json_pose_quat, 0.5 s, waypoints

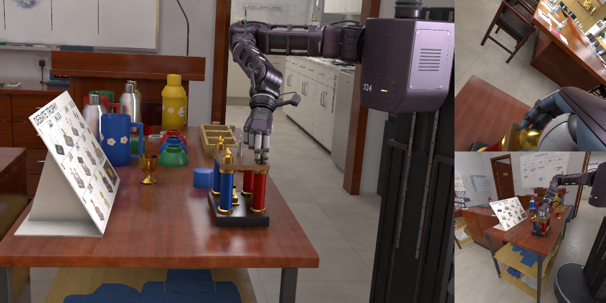R 413 -37 928, 0 -1 -100, 59 81 -1, 16, tips 7 24 103, 21 51 105, 4 54 105, -8 33 50, -18 33 45. Base. Camera 1051 1065 1245, -43 -87 -23, -90 43 5
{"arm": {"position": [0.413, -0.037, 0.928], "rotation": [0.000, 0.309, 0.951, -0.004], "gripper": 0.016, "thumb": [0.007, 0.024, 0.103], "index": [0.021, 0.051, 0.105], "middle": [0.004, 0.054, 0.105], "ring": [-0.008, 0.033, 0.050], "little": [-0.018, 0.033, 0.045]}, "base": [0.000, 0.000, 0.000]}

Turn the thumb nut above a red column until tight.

{"arm": {"position": [0.415, -0.037, 0.929], "rotation": [0.000, 0.541, 0.841, 0.002], "gripper": 0.000, "thumb": [0.019, 0.050, 0.093], "index": [0.018, 0.038, 0.100], "middle": [0.004, 0.039, 0.099], "ring": [-0.008, 0.034, 0.048], "little": [-0.018, 0.034, 0.044]}}
